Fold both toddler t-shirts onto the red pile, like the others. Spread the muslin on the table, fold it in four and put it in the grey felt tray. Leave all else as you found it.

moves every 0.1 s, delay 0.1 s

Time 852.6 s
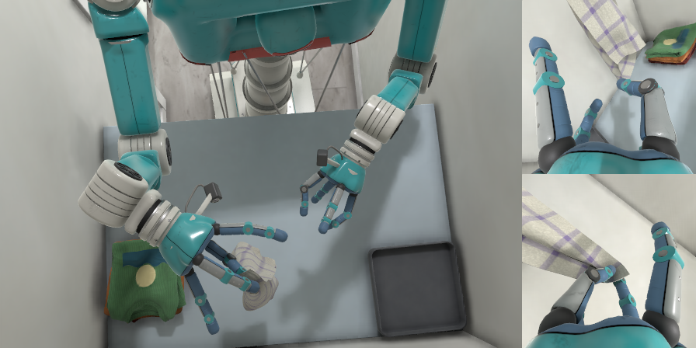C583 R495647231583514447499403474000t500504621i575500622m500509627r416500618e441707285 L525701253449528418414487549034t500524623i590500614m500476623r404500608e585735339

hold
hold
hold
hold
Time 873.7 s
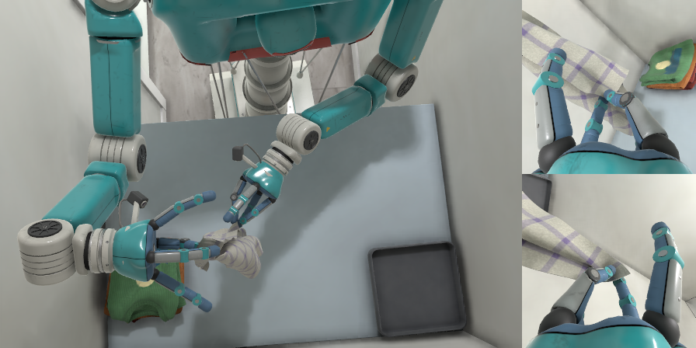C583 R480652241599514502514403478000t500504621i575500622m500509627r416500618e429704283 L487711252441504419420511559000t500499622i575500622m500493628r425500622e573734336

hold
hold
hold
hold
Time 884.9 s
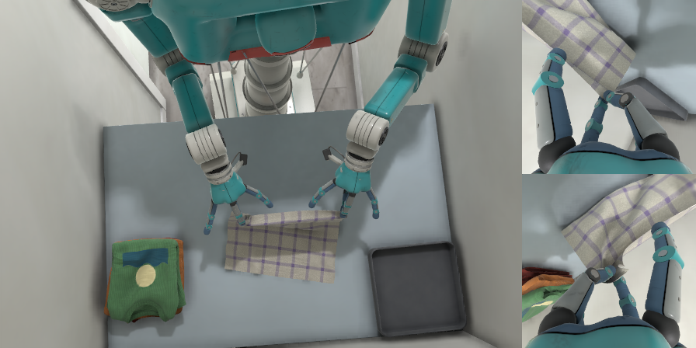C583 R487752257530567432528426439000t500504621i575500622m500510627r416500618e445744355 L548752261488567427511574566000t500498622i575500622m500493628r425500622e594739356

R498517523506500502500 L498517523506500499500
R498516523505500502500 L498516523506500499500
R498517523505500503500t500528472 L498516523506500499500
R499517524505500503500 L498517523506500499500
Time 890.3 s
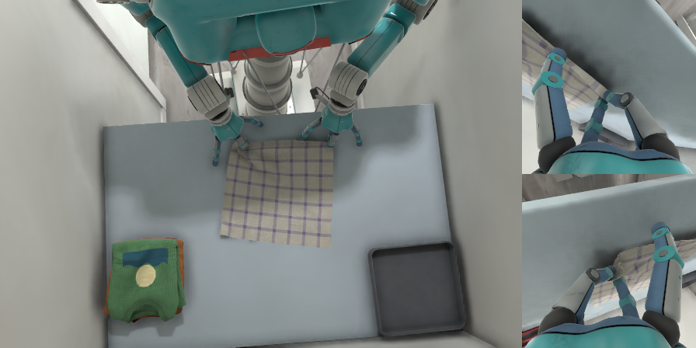C583 R484777304531589467560455434000t500505620i575500622m500510627r416500618e430739383 L545777307496589454507546589000t500498621i575500622m500493628r425500622e591742388

L500499504
hold
hold
hold
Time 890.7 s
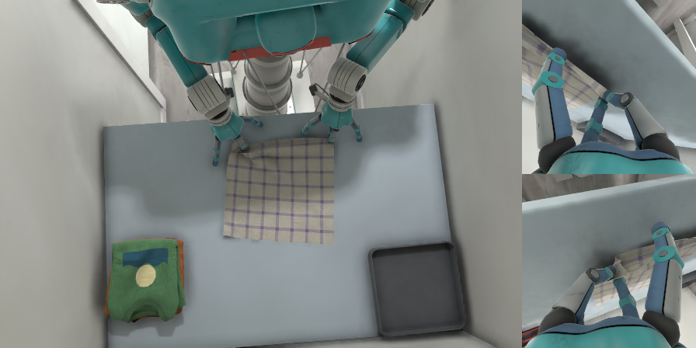C583 R484777304531589467560455434000t500505620i575500622m500510627r416500618e430739383 L545777309497589454506546589000t500498621i575500622m500493628r425500622e591742390

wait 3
Rt500524477i502500499m500454451r498500499 Lt500474475i502500499m500550448r498500499
Rt500507491i510500495m500471475r496500497 Lt500491490i510500495m500533473r490500495
Rt500485501i515500492m500499493r491500493 Lt500515501i513500493m500507490r487500493
Rt500479503m500511497r492500494 Lt500518501i516500490m500485497r484500490
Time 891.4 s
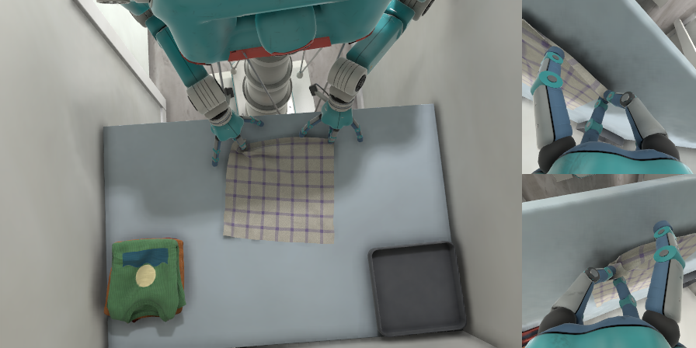C583 R484777304531589467560455434000t500503619i583500618m500509625r413500616e430739383 L545777309497589454506546589000t500501620i582500618m500494626r418500618e591742390

Rt500473504i511500492m500513497r493500494 Lt500523502i513500491m500482495r487500491
Rt500480503m500513500r494500495 Lt500519502i510500493m500480497
Rt500492501m500506501 Lt500507501m500491499r495500496
Rt500500501m500501501 Lt500500501m500498502
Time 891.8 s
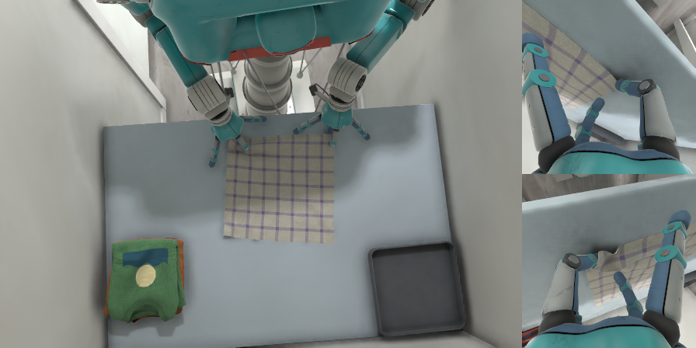C583 R484777304531589467560455434030t500477623i591500613m500520622r407500611e430739383 L545777309497589454506546589031t500523623i595500609m500479621r405500610e591742390

Rt500503500 Lt500496500
Lm500502501
hold
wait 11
R499499502 L500499501501500500500
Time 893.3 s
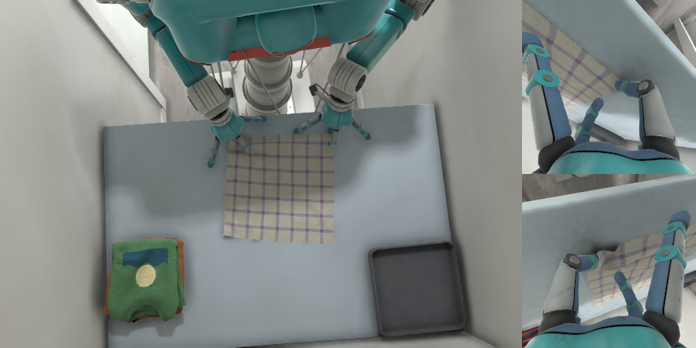C583 R484777304531589467560455434027t500479623i591500613m500520623r404500609e430739383 L545777309497589454506546589028t500520623i595500610m500479623r404500609e591742390

R497499504500500501500 L500499502
R494499507501500502500 L500498503501499500500
R492499509502500502500 L500498504
R492499509503500502500 L500498504502499499500
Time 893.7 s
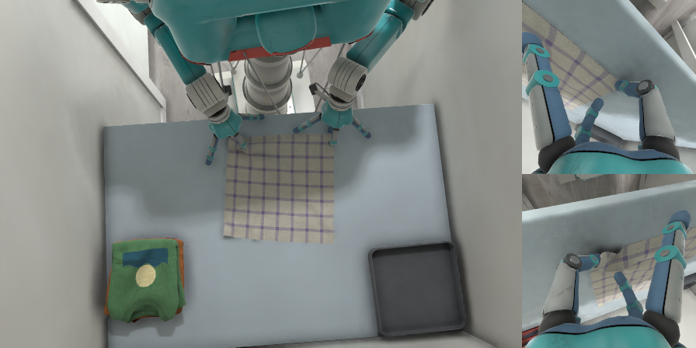C583 R482777307529590468561457433027t500479623i591500613m500520623r404500609e428738385 L545777310497589455505545589028t500520623i595500610m500479623r404500609e591742390

R492499509503500503500 L501497503502499499500
R494499507503501503500 L500496502502499500500
R496498506502501502500 L500495501502499500500
R496495505502501502500 L500493500502500500500
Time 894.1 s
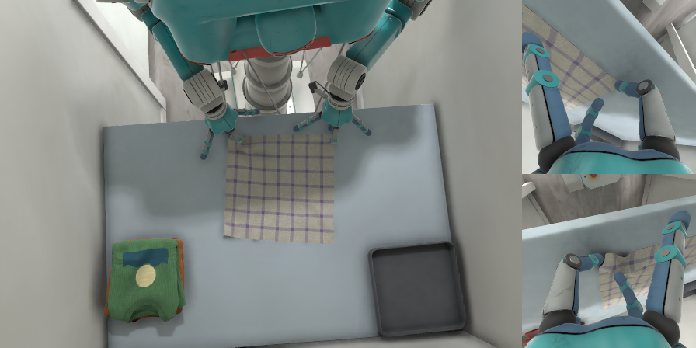C583 R479777310525592471562462431027t500479623i591500613m500520623r404500609e428738387 L546776311498591458504542591028t500520623i595500610m500479623r404500609e590742390

R496492504 L500491500502500500500
R498489503501501501500 L500490500502500500500
R498487503 L499488500502500500500
R499485502501501500500 L499487500502500500500
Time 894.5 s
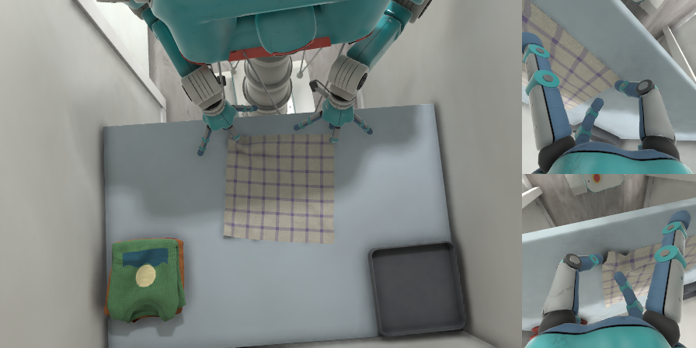C583 R478773312523593473561464430027t500479623i591500613m500520623r404500609e429737388 L545772311498592461504539592028t500520623i595500610m500479623r404500609e588743388

R499485501501502501500e509500500 L500487499
R500488500e508500500 L500489499501500500500
R500492500e504501499 L500492500501500500500
R500495499
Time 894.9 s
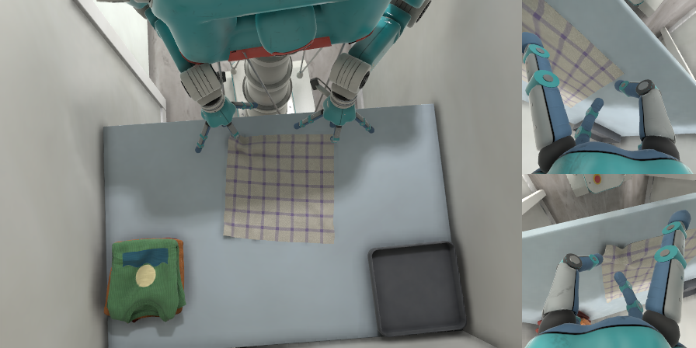C583 R478768312522594473561465428027t500479623i591500613m500520623r404500609e431737387 L545768311498593463504537593028t500520623i595500610m500479623r404500609e587743385

hold
hold
hold
Le503498498
L500500500
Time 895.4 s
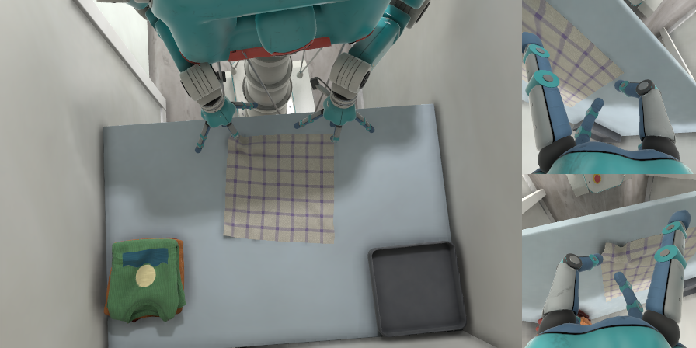C583 R478768312522594473560465428027t500479623i591500613m500520623r404500609e431738387 L545768311498593463504537593028t500520623i595500610m500479623r404500609e587743385

R500500501e498491502 Le502491502
Re496485503 Le502486504
Re496481503 Le502482505
Re496481502 Le502481505
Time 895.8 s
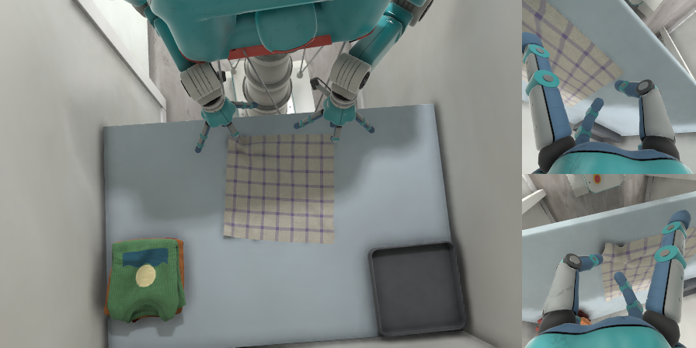C583 R478768312522594473561465428027t500479623i591500613m500520623r404500609e430732388 L545768311498593463504537593028t500520623i595500610m500479623r404500609e589738386

Re496480502 Le502480505
Re496480501 Le502479504
R499499501e497480501 Le502480503
Re497482500 Le501482503
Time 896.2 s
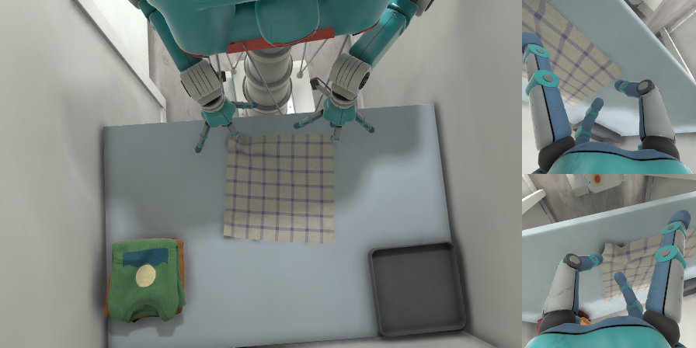C583 R478768312522594473560465428027t500479623i591500613m500520623r404500609e429724389 L545768311498593463504537593028t500520623i595500610m500479623r404500609e590729388

Re498485500 Le500485502
Re499488499 L500498500e500488501
R500498500 Le500492500
hold
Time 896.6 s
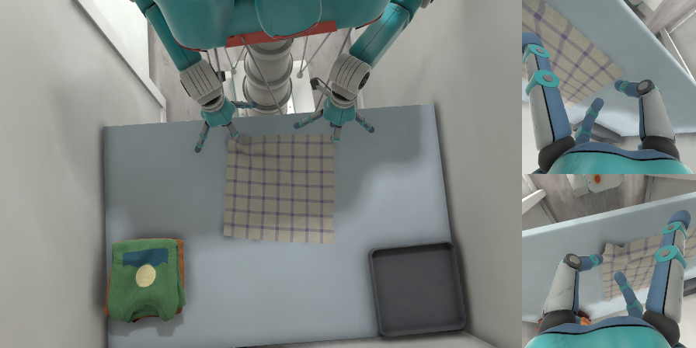C583 R477768312522594473561465428027t500479623i591500613m500520623r404500609e428718389 L545768311498593463504537593028t500520623i595500610m500479623r404500609e590724389

hold
hold
hold
R500498497501502500500 L500498498501500500500
R500498494502504501500 L499498494502500500500
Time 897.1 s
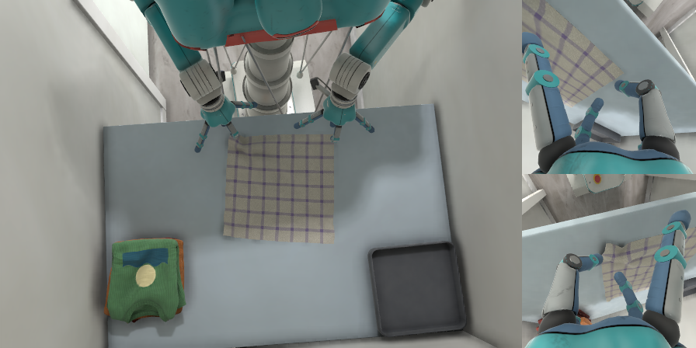C583 R477768312522594473560466428027t500479623i591500613m500520623r404500609e428718388 L545768311498593463504537593028t500520623i595500610m500479623r404500609e590724388

R501498490503506501500 L499498489503500500500
R501499487503509502500 L500499485504500499500
R501499484504511502500 L500498482505500499500
R501498482505512502500 L499498481506500500500
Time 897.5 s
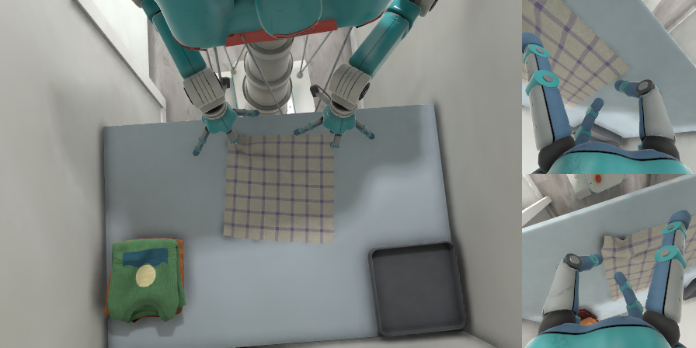C583 R478768307517595475553470420027t500479623i591500613m500520623r404500609e433720385 L545768306499595468505532595028t500520623i595500610m500479623r404500609e588725383

R501498482505512503500 L499498480507500500500
R500498482505512503500 L499499480506500499500
R500499482505512503500 L500499481506500499500
R501499482505512502500e513504476 L499499481506500500500
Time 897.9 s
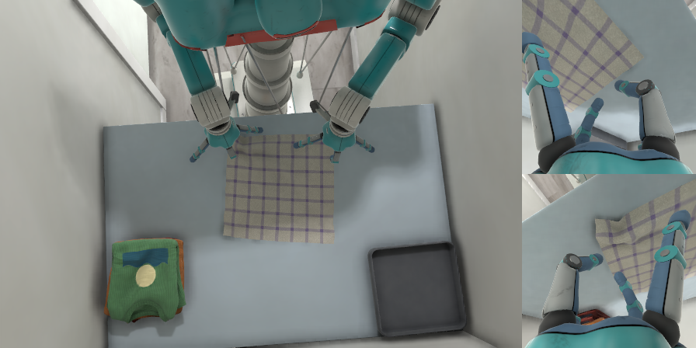C583 R478768298509598481536479409027t500479623i591500613m500520623r404500609e444723375 L545768296499598478505522597028t500520623i595500610m500479623r404500609e584725369

R502499481505512502500e506504472 L499498480506500500500
R502499481505512502500e507503473 L499499480506500500500
R501501482505512502500e506503473 L500501480506500499500
R501504482505511501500e503503472 L500504481506500499500
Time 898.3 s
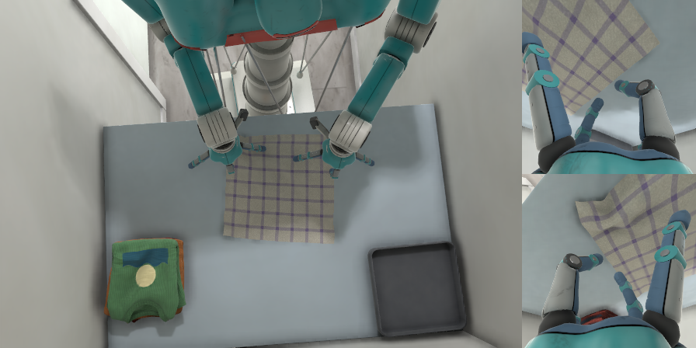C583 R478768291503599488519487403027t500479623i591500613m500520623r404500609e448724363 L545768288500599487505513599028t500520623i595500610m500479623r404500609e581723357

R501507481506511501500e506501472 L500507481506500500500
R501509482506512501500e509499474 L499509480506500500500
R502510484505511501500e505499476 L500510482505500500500
R501510486505509500500e499500476 L500510484504500500500
